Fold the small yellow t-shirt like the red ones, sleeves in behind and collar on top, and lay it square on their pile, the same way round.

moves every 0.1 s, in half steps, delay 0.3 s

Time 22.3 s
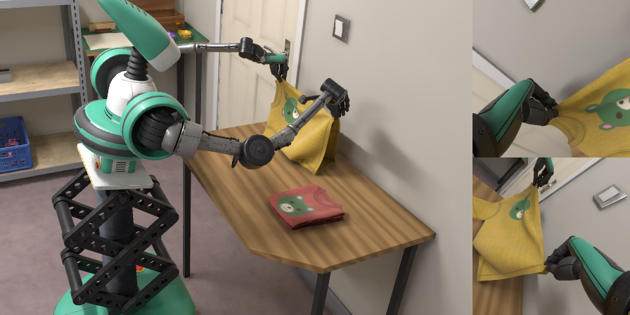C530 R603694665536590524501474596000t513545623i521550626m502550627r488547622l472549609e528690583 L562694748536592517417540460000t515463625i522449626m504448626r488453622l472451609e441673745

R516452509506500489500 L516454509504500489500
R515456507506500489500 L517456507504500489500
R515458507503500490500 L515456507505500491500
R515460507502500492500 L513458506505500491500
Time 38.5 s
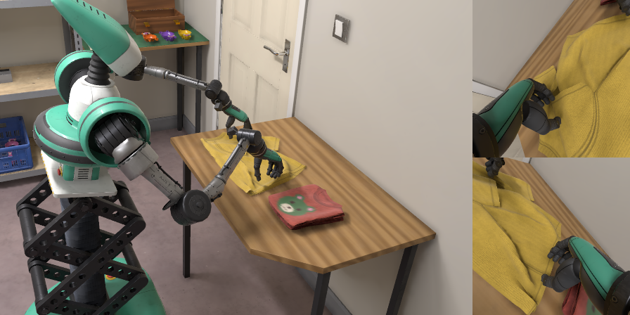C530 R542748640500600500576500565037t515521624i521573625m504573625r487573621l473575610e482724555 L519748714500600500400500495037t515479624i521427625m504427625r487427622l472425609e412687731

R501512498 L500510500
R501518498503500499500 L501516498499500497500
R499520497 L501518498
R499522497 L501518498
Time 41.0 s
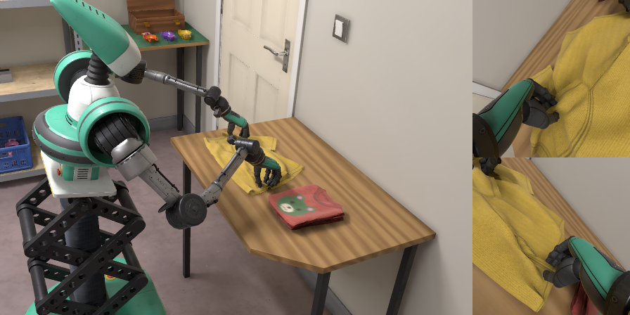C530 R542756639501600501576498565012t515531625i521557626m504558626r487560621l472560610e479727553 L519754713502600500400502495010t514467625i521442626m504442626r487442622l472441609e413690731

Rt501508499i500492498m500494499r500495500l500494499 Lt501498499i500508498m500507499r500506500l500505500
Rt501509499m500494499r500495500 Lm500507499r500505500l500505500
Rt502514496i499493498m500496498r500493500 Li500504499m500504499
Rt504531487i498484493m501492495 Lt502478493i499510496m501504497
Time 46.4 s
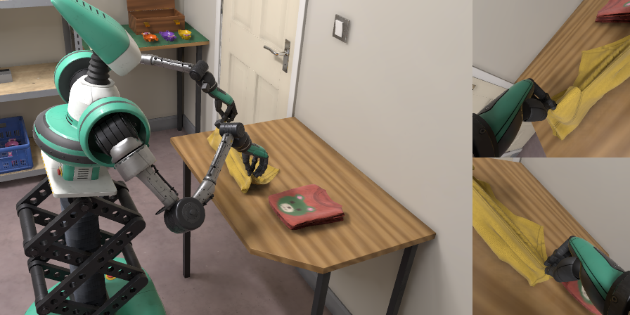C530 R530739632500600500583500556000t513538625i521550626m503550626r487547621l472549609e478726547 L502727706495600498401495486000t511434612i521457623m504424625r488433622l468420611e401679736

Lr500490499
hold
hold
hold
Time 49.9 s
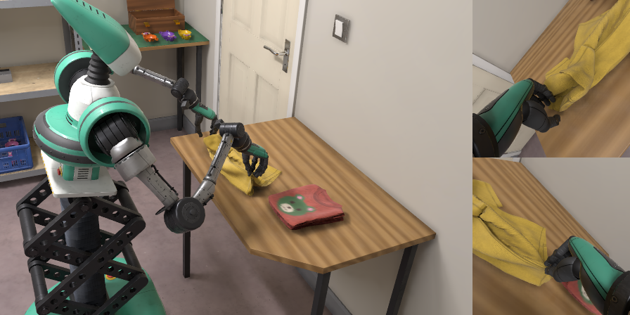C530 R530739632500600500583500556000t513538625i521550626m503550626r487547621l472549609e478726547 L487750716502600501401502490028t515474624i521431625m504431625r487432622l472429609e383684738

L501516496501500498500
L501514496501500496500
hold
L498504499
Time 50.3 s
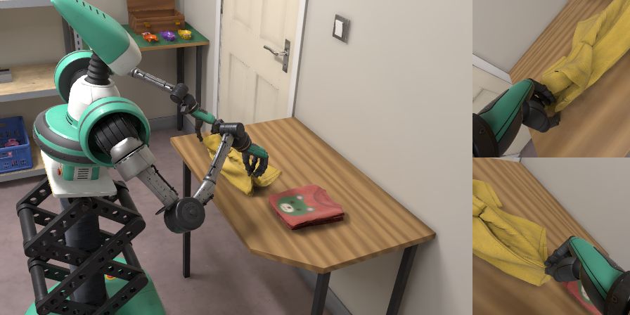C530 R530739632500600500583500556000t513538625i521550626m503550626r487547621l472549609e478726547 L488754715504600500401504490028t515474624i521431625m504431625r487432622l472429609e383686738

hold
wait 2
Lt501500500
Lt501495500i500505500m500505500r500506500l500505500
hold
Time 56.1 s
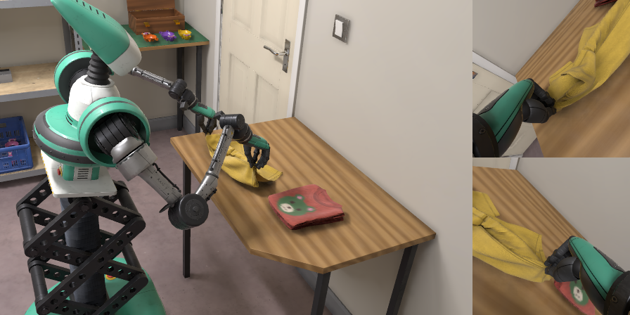C530 R531730632503600502584496555000t513538625i521551626m503550626r487547621l472549609e481724549 L489746715508600502401509487000t513455623i522449626m503455623r487453622l472451610e381684738

R515450505505502491500 L513450506503492490500
R517450507505500491500 L515450507503492490500
R518450508504500493500 L518450510502494492500
R520450511505502491500 L522450511502494492500e508486502
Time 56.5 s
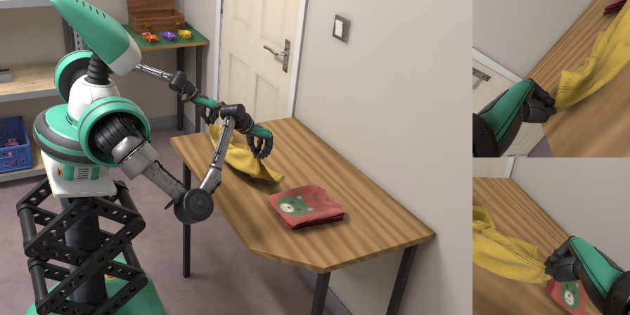C530 R535719634509599505584490553000t513538625i521551626m503550626r487547621l472549609e485720552 L492734716515599505403515483000t513455623i522449626m503455623r487453622l472451610e380682739

R522450511503502490500 L524450512503492490500e512486502
R524452510503500490500 L525452512503492490500
R526452511505500491500 L529452514503494490500
R527454513505502491500 L531454514503494490500
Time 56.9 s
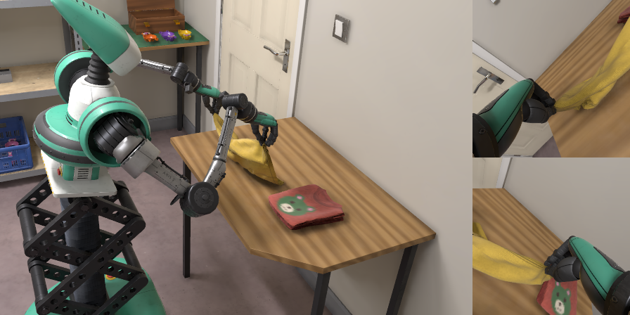C530 R539710636515599507584484552000t513538625i521551626m503550626r487547621l472549609e488717555 L496724719520598508404521479000t513455623i522449626m503455623r487453622l472451610e382680739

R527456513505502491500 L533454515503492490500
R527458513505502491500 L533458515503492490500
R527460513504500493500 L531462514503494490500
R525464512504500493500 L530464516502494492500
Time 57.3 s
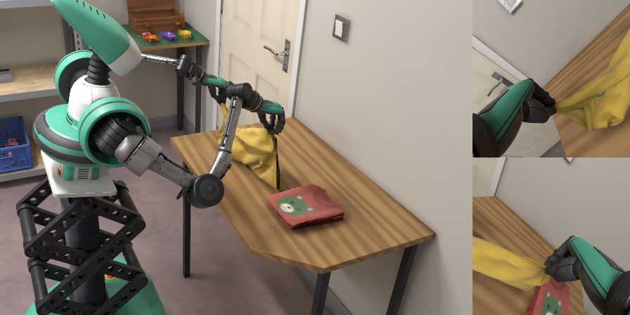C530 R546698639522597510583476551000t513538625i521551626m503550626r487547621l472549609e493711560 L503713722527596511408529474000t513455623i522449626m503455623r487453622l472451610e387678739

R526466511504502493500 L530466516502494492500
R526470511502502492500 L529470514502494492500
R522472511502500494500 L527474513502496492500
R520476511504500495500 L524478512502496494500e518490497
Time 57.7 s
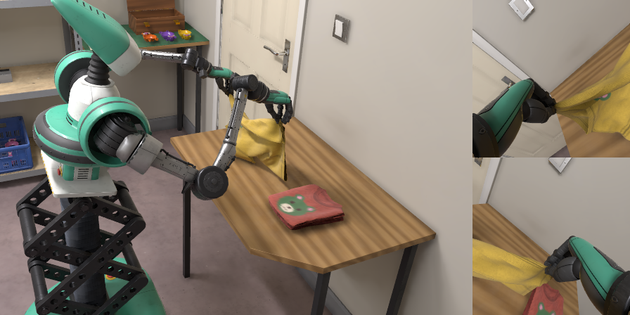C530 R552690642527595513582470549000t513538625i521551626m503550626r487547621l472549609e495707564 L510705726532594514411534470000t513455623i522449626m503455623r487453622l472451610e392678738

R518480508504500495500 L520480509503496497500
R510488503 L513486506
L504496501501500498500
hold
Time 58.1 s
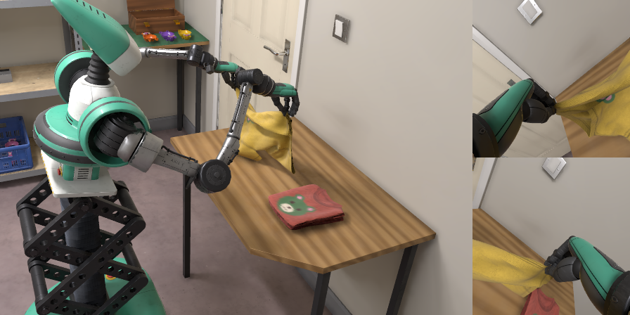C530 R557685644530594515581466549000t513538625i521551626m503550626r487547621l472549609e497704567 L516700728535592516413538468000t513455623i522449626m503455623r487453622l472451610e396676738

hold
L498500499
hold
hold
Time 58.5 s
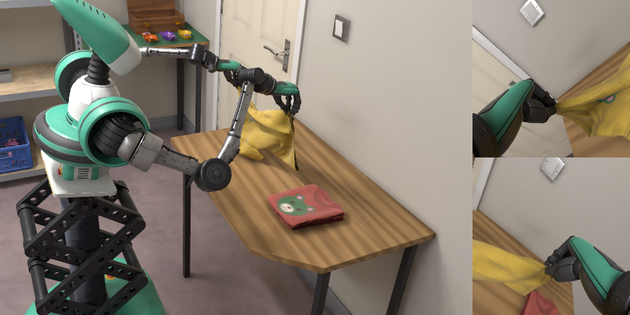C530 R557685644531594515580466549000t513538625i521551626m503550626r487547621l472549609e497704567 L516699728535592517414539468000t513455623i522449626m503455623r487453622l472451610e397676738

L498500499
hold
hold
hold
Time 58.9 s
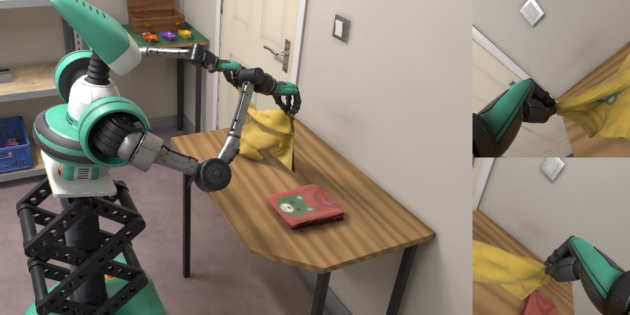C530 R557685644531594515580466549000t513538625i521551626m503550626r487547621l472549609e497704567 L516700728536592517414539468000t513455623i522449626m503455623r487453622l472451610e397676738

hold
hold
hold
hold
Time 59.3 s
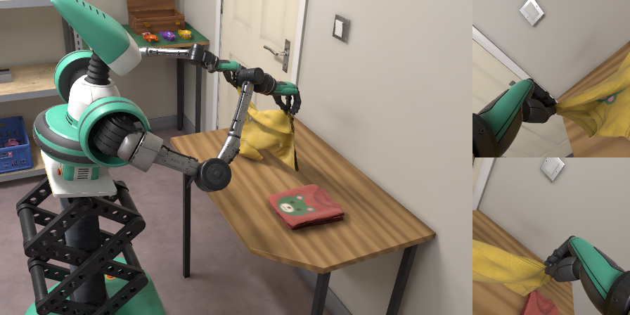C530 R557685644531594515580466549000t513538625i521551626m503550626r487547621l472549609e497704567 L516700728535592517414539468000t513455623i522449626m503455623r487453622l472451610e396676738

hold
hold
hold
hold
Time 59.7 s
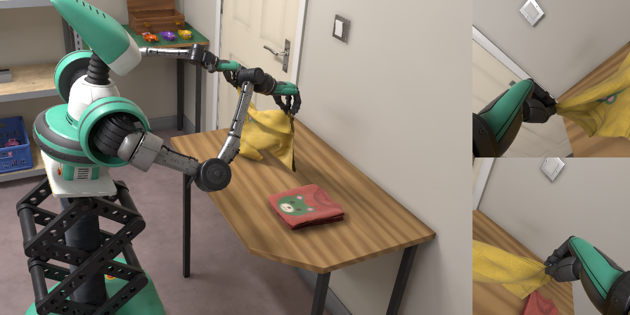C530 R557685644531594515580466549000t513538625i521551626m503550626r487547621l472549609e497704567 L516700728535592517414539468000t513455623i522449626m503455623r487453622l472451610e396676738

hold
hold
hold
hold
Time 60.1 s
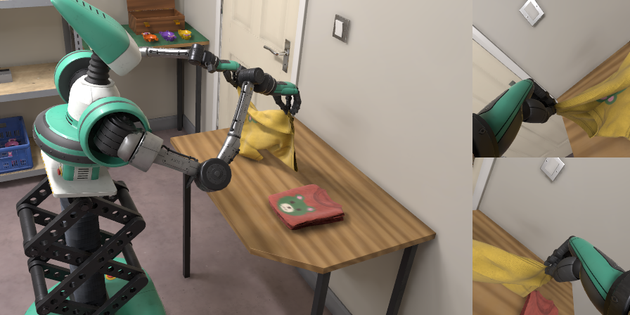C530 R557685644531594515580466549000t513538625i521551626m503550626r487547621l472549609e497704567 L516700728535592517414539468000t513455623i522449626m503455623r487453622l472451610e396676738

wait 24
R492512498 L491508495
R483524494499500502500 L482516492
R478532491 L476522490
R474532489497500501500 L476522490
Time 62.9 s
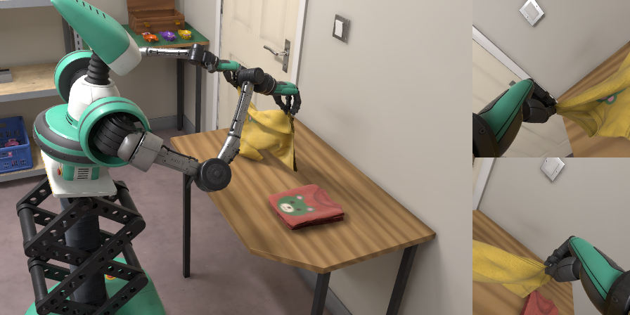C530 R557685644531594515580466549000t513538625i521551626m503550626r487547621l472549609e496704566 L516700728536592517414539468000t513455623i522448626m503455623r487453622l472451610e396677738

R472538489497500503500 L474526489
R471542491499500504500 L470530488
R470544490499500504500 L468532488
R468544488499500504500 L468532488
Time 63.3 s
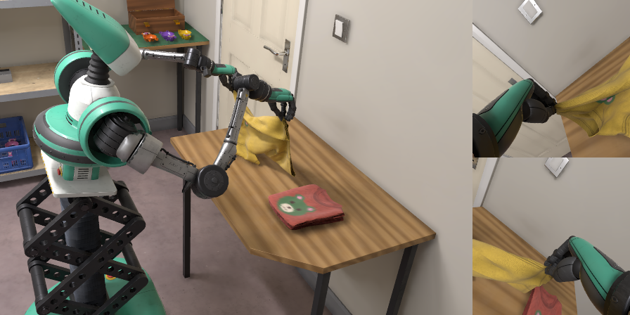C530 R552692642530594514581467549000t513538625i521551626m503550626r487547621l472549609e494710562 L511705726536592517414539468000t513455623i522448626m503455623r487453622l472451610e391678738

R466548487499500504500 L467534485
R466550487499500504500 L465536484497500501500
R464550486496500505500 L463538486
R463550486496500505500e479520468 L463538486
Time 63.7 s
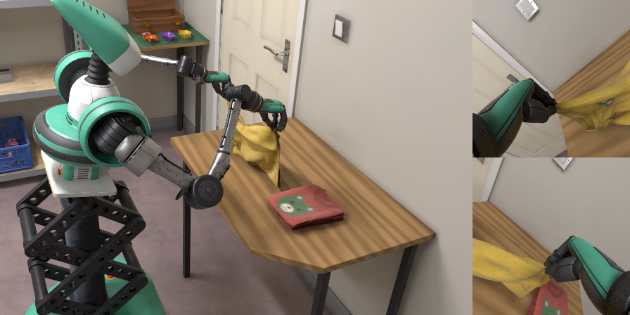C530 R545702640527595513582470549000t513538625i521551626m503550626r487547621l472549609e489716557 L504712724536592517414539468000t513455623i522448626m503455623r487453622l472451610e385680739

R461552483498500506500e478518465 L461540483
R459554483498500508500 L461542483
R456554481495500509500 L459544483
R456552481495500509500 L459544483
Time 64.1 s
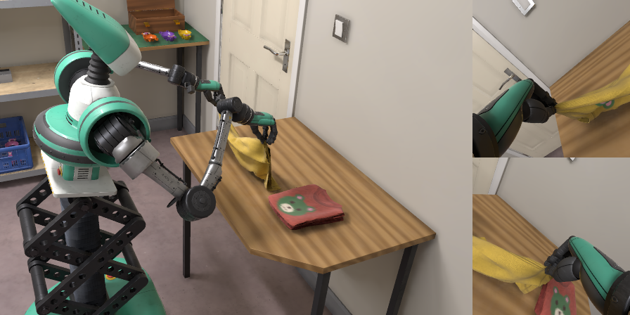C530 R537713637524596512583473550000t513538625i521551626m503550626r487547621l472549609e484721550 L496721721535592516414539468000t513455623i522448626m503455623r487453622l472451610e378682739

R459552483495500509500 L461544485
R465550484495500509500 L463542484
R474548489495500509500 L469536486
R483546493497500510500 L473532487
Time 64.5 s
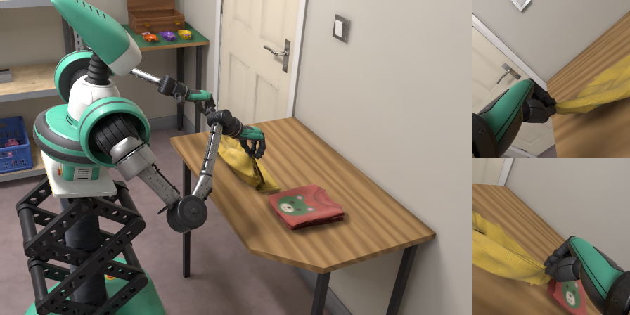C530 R527725633519598509584479550000t513538625i521551626m503550626r487547621l472549609e478725544 L488730717535592516414539468000t513455623i522448626m503455623r487453622l472451610e372683738

R494546498494500511500 L478528491499500502500
R504542501494500513500 L482524492499500504500
R509538505493500515500 L486520491497500503500
R511536506494500513500 L487518494497500503500
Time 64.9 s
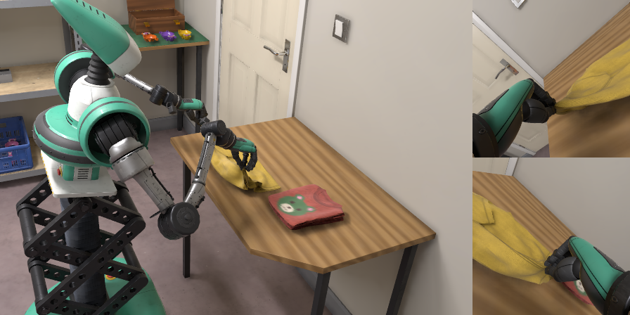C530 R522736631512599506585487551000t513538625i521551626m503550626r487547621l472549609e474727541 L481738714535592517414539468000t513455623i522448626m503455623r487453622l472451610e369684737

R513532506495500509500 L492514498499500504500
R515528507496500507500 L496510499499500504500
R518526508 L501508498499500504500
R520524509 L501508498499500504500
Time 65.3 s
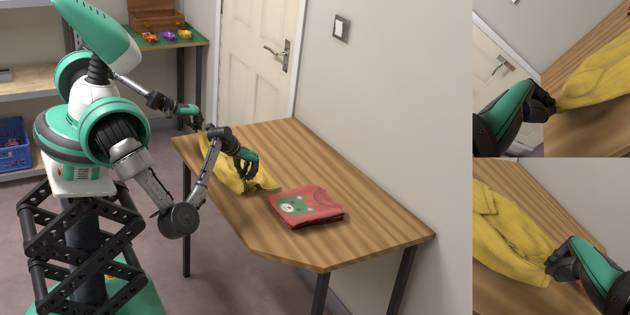C530 R524745632502600501586498551000t513538625i521551626m503550626r487547621l472549609e475728544 L478743713533593515413536467000t513455623i522448626m503455623r487453622l472451610e368684737

R520520511 L500506500499500504500
R522516511 L499506502497500503500
R522514509 L500504500497500503500
R518512508 L500502500
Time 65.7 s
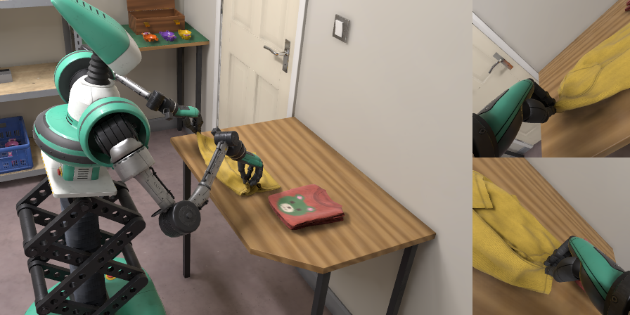C530 R527750633499600500586501551000t513538625i521551626m503550626r487547621l472549609e475728546 L478745712530594515412534467000t513455623i522448626m503455623r487453622l472451610e369685737

R511506506
hold
hold
hold
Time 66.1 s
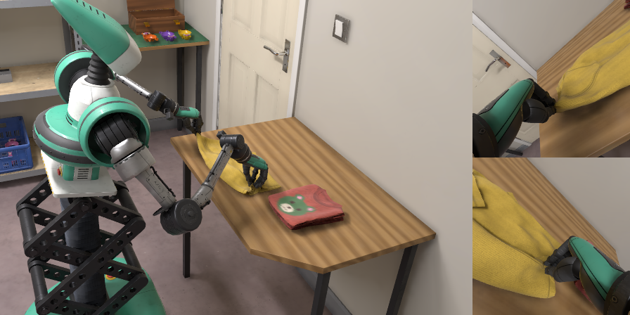C530 R532753636499600500586501551000t513538625i521551626m503550626r487547621l472549609e476729549 L478746713528595513411531467000t513455623i522448626m503455623r487453622l472451610e369685737

hold
Rt507541477i497477488m502489494r500502501l500502501
Rt504520490i499497498m501502498r500509501l498509502
Rt502493499i500513501m499511499r499519501l499519501
Rt501483500i499519500m498516500r500520500l501521500
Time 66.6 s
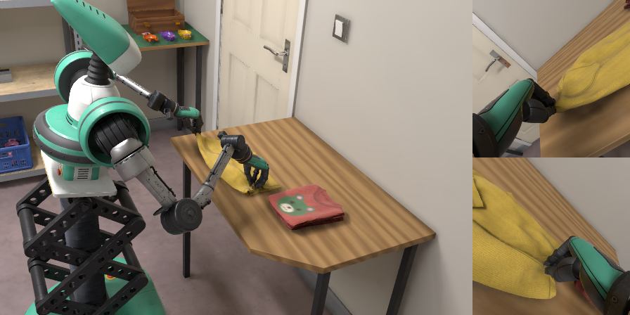C530 R532753636500600500586500551000t514538625i521551626m505551626r487547622l472550609e476729549 L478746713528595513411531467000t513455623i522448626m503455623r487453622l472451610e369685737

R500498500t501479501i499521500m499517500r501513499l502514499
Rt500486500i500511498r501508499l501507499
Rt500496500i500503499m500505500l501503499
Rm500501500
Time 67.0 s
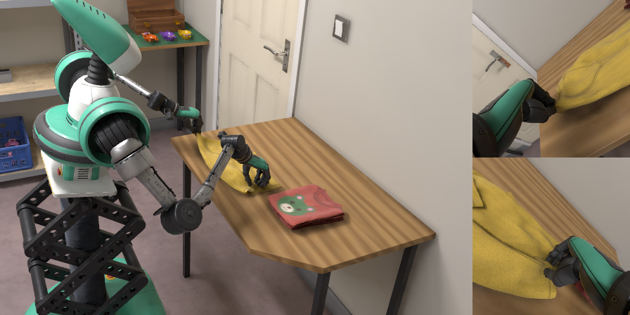C530 R532753636500600500586500551027t515526624i521569626m504567625r487568622l472571610e476729549 L478746713528595513411531467000t513455623i522448626m503455623r487453622l472451610e369685737

Ri500499500
R501498498i500499500
R501494498500498500500
R501488498500492500500
R501480496500486500500
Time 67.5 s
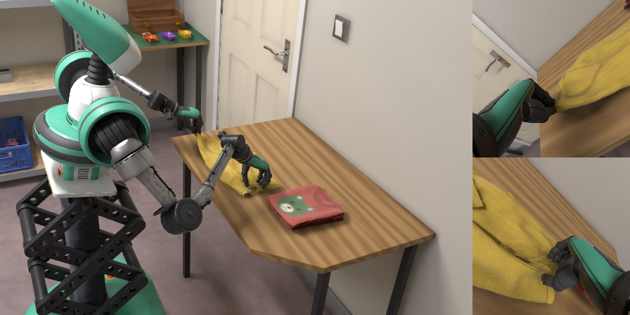C530 R532753636500600500586500551035t515522624i521572625m504571625r488572622l473574609e476729549 L478746713528595513411531467000t513455623i522448626m503455623r487453622l472451610e369685737

R501472496500484500500
R501468496500484500500
R502470494500484500500
R502474494500478500500
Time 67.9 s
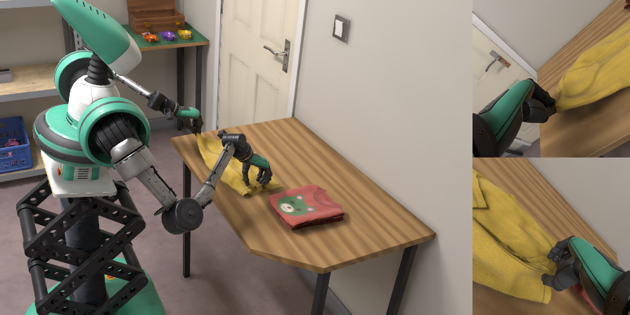C530 R533750635500600500582500557034t515522624i521571625m504571625r488572622l473574609e478727548 L478746713528595513411531467000t513455623i522448626m503455623r487453622l472451610e369685737

R503480497502472501500
R504484495502468501500
R502486494500466500500
R502486494500466500500
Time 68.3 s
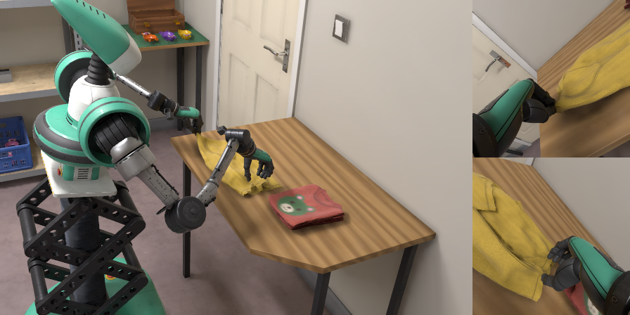C530 R533744634500600500572500569034t515522624i521571625m504571625r488572622l473574609e480724546 L478746713528595513411531467000t513455623i522448626m503455623r487453622l472451610e369685737

R502488494500466500500
R500488494500466500500
R500490494500468500500
R501492492500468500500
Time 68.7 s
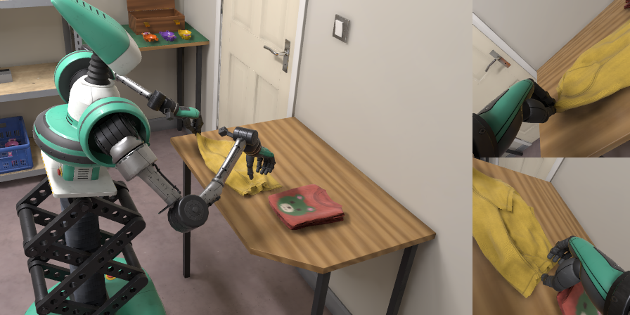C530 R533741633500600500552500585034t515522624i521571625m504571625r488572622l473574609e482721544 L478746713528595513411531467000t513455623i522448626m503455623r487453622l472451610e369685737

R501492492499466502500
R500494494499466502500
R500496494500466500500
R500498494500474500500
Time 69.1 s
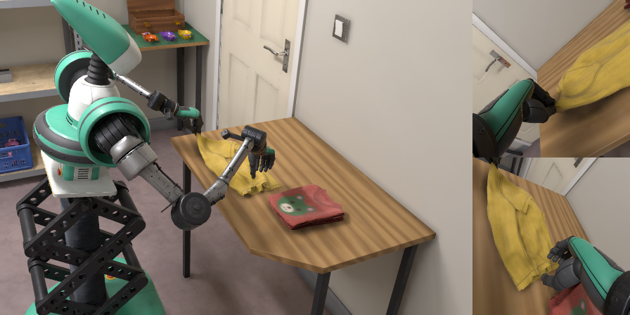C530 R533739632501600500532500595034t515522624i521571625m504571625r488572622l473574609e483719543 L478746713528595513411531467000t513455623i522448626m503455623r487453622l472451610e369685737

hold
hold
hold
R497500503500512500500t500505500i500496500m500495500r500495500l500495500
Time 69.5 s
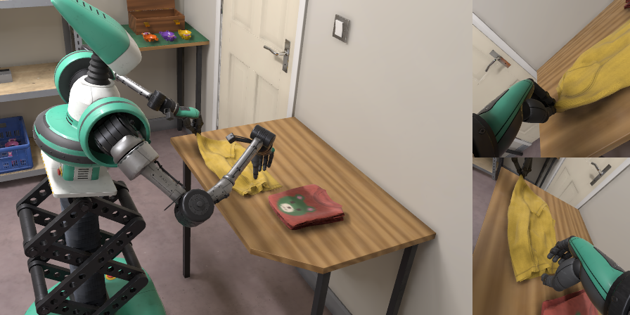C530 R534738630500600500508500600034t515522624i521571625m504571625r488572622l473574609e486717545 L478746713528595513411531467000t513455623i522448626m503455623r487453622l472451610e369685737

R494500504500524500500
R495502503500530500500t500505500i500496500m500495500l500495500
R495502503500530500500t500504499m500499500
R494502504500528500500t500512497i500494499m500498499
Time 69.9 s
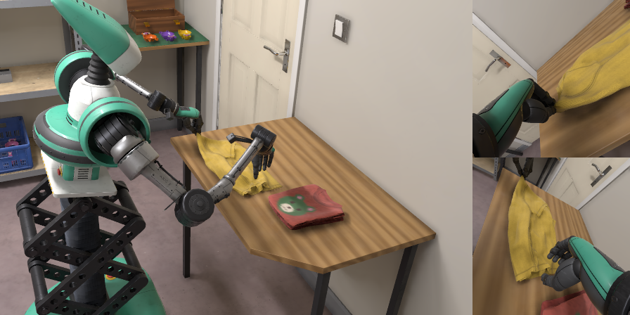C530 R533738631500600500511500599033t515523624i521570625m504570625r488571622l473573609e485717544 L478746713528595513411531467000t513455623i522448626m503455623r487453622l472451610e369685737

R496502505500528500500t500502500i500499500m500499500
R496506505500530500500t500506499i500497500m500498500
R494506504500530500500t499494502i500502501m500501501
R495506503501528498500
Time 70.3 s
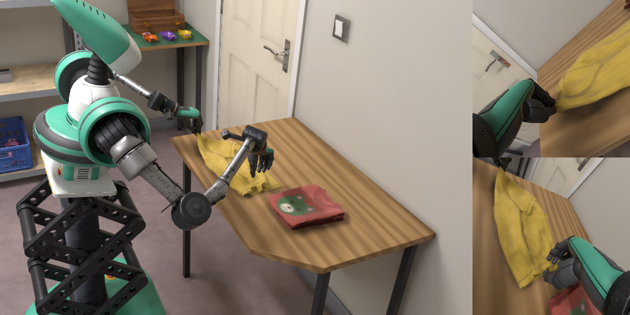C530 R532739631500600500535500594017t515533623i521564625m504566625r488567621l473568609e483719542 L478746713528595513411531467000t513455623i522448626m503455623r487453622l472451610e369685737

R495506503500528500500m500501500
R497508503500528500500t500498500
R497508503500528500500
R497508503500530500500
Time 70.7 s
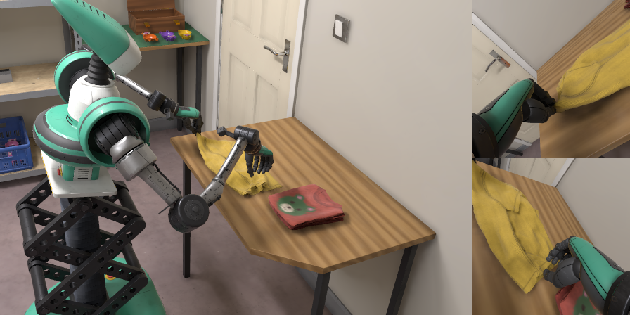C530 R531740632500600500555500583021t515529625i521565626m504566625r488567621l473568609e481721543 L478746713528595513411531467000t513455623i522448626m503455623r487453622l472451610e369685737

R497508503500530500500
R499510504501528498500
R499512502498524499500e498506508
R497514501500522500500
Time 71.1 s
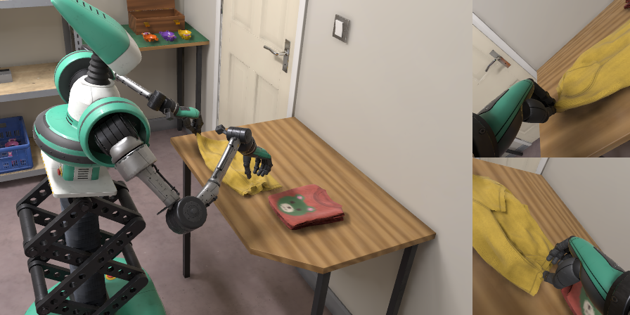C530 R531742633500600500573500569022t515528624i521566626m504566625r488567621l473568609e479724545 L478746713528595513411531467000t513455623i522448626m503455623r487453622l472451610e369685737

R497518501500522500500
R497522501500522500500
R499522502500520500500
R499514502498512499500
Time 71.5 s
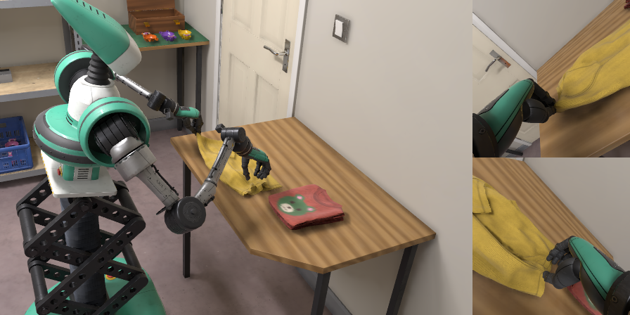C530 R531745633500600500584500554023t515528624i521566626m504566625r488567621l473568609e478726547 L478746713528595513411531467000t513455623i522448626m503455623r487453622l472451610e369685737

R500504500
hold
hold
R501506498
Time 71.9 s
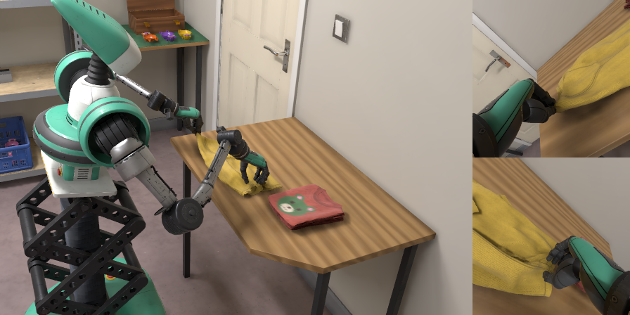C530 R530749634500600500590500544023t515528624i521566626m504566625r488567621l473568609e477728548 L478746713528595513411531467000t513455623i522448626m503455623r487453622l472451610e369685737

R499512497
R499514497
R498512499
R498508499
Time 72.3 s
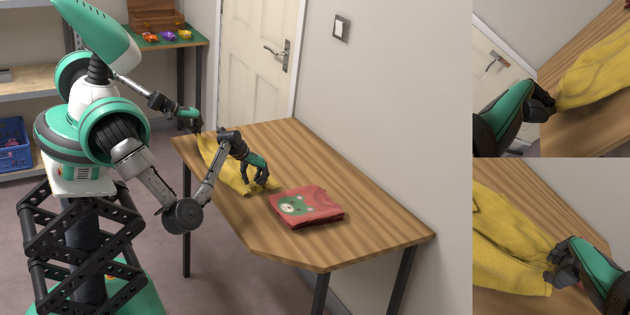C530 R530750633500600500590500544023t515528624i521566626m504566625r488567621l473568609e477728548 L478746713528595513411531467000t513455623i522448626m503455623r487453622l472451610e369685737

hold
hold
hold
Rt500505500i500494500m500495500r500495500l500495500
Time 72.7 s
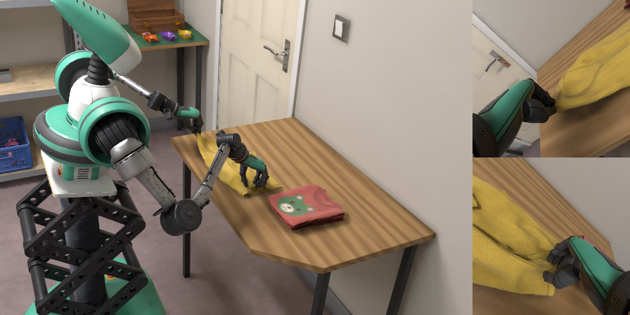C530 R530752633500600499590500544023t515528624i521566626m504566625r488567621l473568609e476728548 L478746713528595513411531467000t513455623i522448626m503455623r487453622l472451610e369685737

hold
Rt500505500i500494500m500495500r500495500l500495500
R500500500t500505500i500494500m500495500r500495500l500495500
Rt500504500i500494500m500495500r500495500l500495500
Rt500505500i500493500m500495500r500495500l500495500
Rt500505500i500493499m500495500r500495500l500495500
